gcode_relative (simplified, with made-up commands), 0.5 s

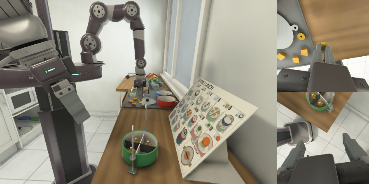R 485 -5 1120, -2 36 -93, 100 4 0, 94. L 190 435 970, -1 1 -100, 44 -90 -1, 10. Base. Camera 797 -52 1250, -75 58 -30, 61 79 1

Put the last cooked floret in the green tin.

T2 G91 G1 X82.5 Y-82.1 Z7.1 A-0.1 B-0.3 C-3.8 S7.2
